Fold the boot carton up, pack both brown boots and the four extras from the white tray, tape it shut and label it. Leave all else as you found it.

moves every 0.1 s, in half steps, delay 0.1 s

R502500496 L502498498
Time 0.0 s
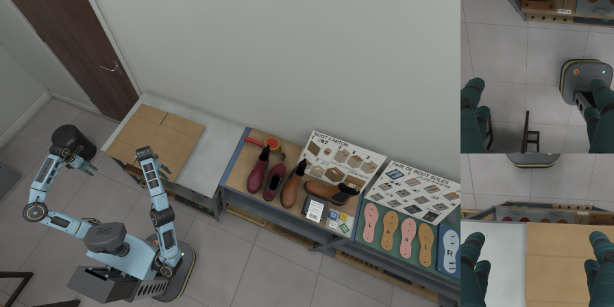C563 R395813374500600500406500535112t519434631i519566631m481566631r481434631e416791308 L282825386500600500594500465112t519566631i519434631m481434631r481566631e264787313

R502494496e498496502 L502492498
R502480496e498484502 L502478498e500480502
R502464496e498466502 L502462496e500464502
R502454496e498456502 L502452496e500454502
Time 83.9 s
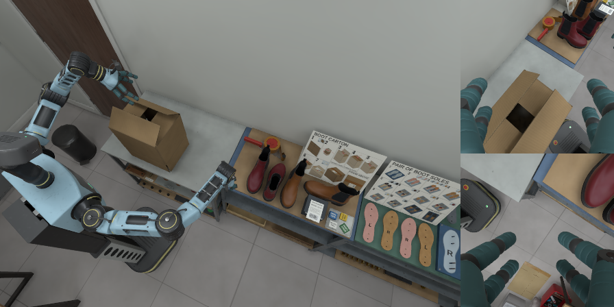C563 R492794343497600503599502511045t519469631i519531631m481531631r481470631e441726286 L390706429561578514522500402110t518563631i519437631m481437631r481563631e299712427

R513510487495504494500 L501488494
R501502494
hold
hold
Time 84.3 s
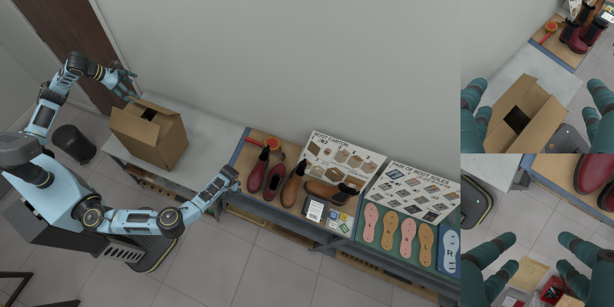C563 R495796340500600500600500508045t519469631i519531631m481531631r481470631e441726287 L391704428562577516525500403110t518563631i519437631m481437631r481563631e300711427

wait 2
R494496501 L494500501
R492496501 L494502501
R492496501
hold
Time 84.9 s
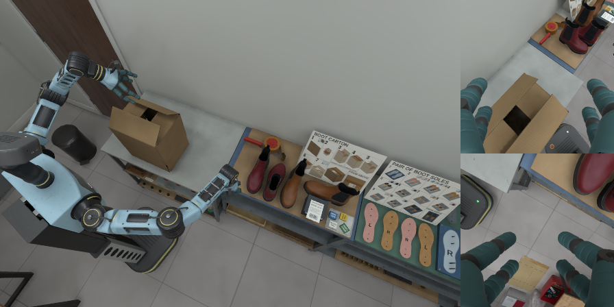C563 R495796341500600500600500508045t519469631i519531631m481531631r481470631e441726287 L391704428562577516525500403110t518563631i519437631m481437631r481563631e299711427

hold
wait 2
B500497503
B499492507
B498487512
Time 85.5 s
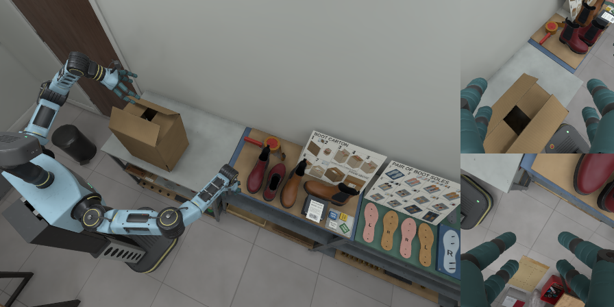C563 R495796341500600500600500509045t519469631i519531631m481531631r481470631e443726287 L391704428562577516526499403110t518563631i519437631m481437631r481563631e299711426

B498482516
B498477520
B498472524
B497467528
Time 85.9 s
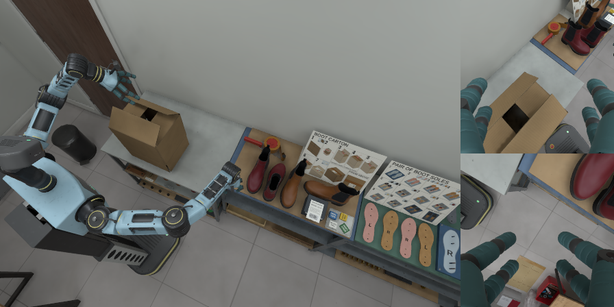C563 R499796345500600500599500514045t519469631i519531631m481531631r481470631e451726288 L391704426561577519531499405110t518563631i519437631m481437631r481563631e300711418

B497463532
B497460536
L498498496 B497456539
B496452542
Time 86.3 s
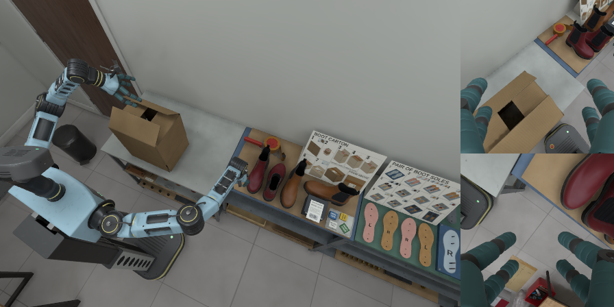C563 R508796352500600500597500524045t519469631i519531631m481531631r481470631e466726291 L392704422559577525540500408110t518563631i519437631m481437631r481563631e302711405

B496449545
B496446547
B496443549
B496441551
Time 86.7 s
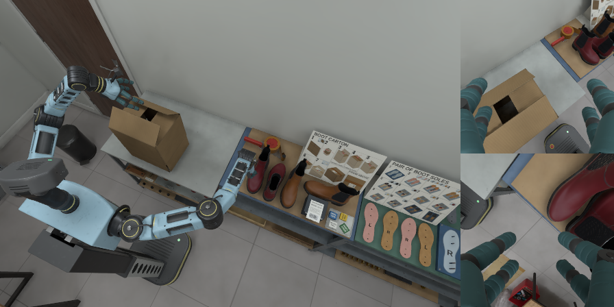C563 R518796363500600500593500537045t519469631i519531631m481531631r481470631e485726297 L394704417555577533552500415110t518563631i519437631m481437631r481563631e307711388

B496439554
B496438555
B496437556
B496436556
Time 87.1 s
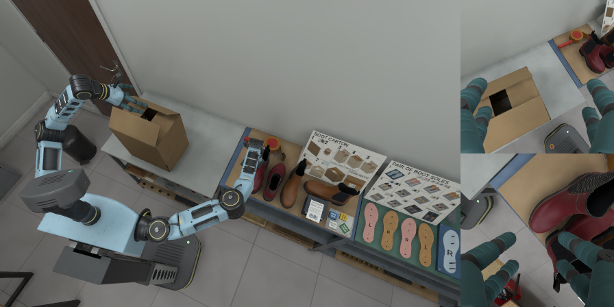C563 R528796378500600500586500551045t519469631i519531631m481531631r481470631e506726308 L397704411549577541565500424110t518563631i519437631m481437631r481563631e316711369

B496436556
B496436556
B496437555
B496437555
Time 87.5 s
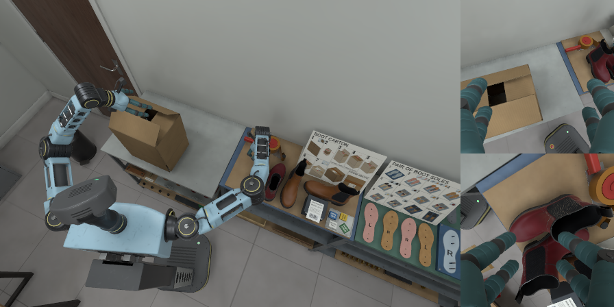C563 R536796396500600500576500565045t519469631i519531631m481531631r481470631e525726323 L401704406541577549577500436110t518563631i519437631m481437631r481563631e328711351

B496439554
B496441552
B496443550
B496445548
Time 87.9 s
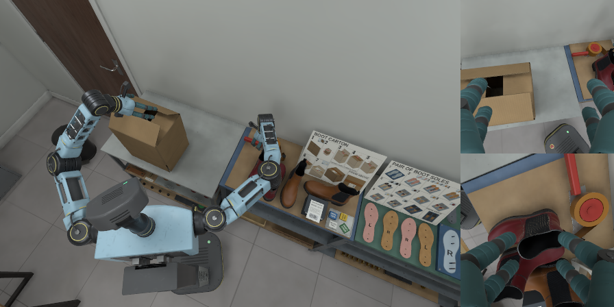C563 R540796411500600500567500575045t519469631i519531631m481531631r481470631e538726335 L405704403534577554585500447110t518563631i519437631m481437631r481563631e338711339

B496448546
B497451543
B497455540
B497458536
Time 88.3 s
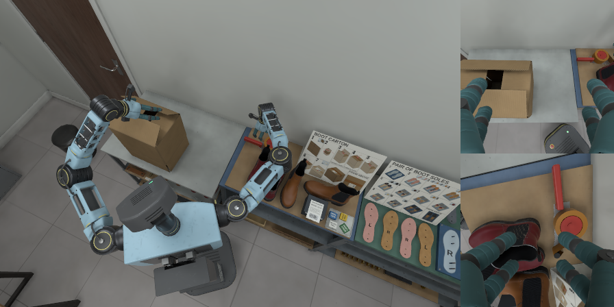C563 R542796428500600500554500584045t519469631i519531631m481531631r481470631e552726355 L409704399525577558592500461110t518563631i519437631m481437631r481563631e355711325

B496463533
B497467529
B497471525
B498476521
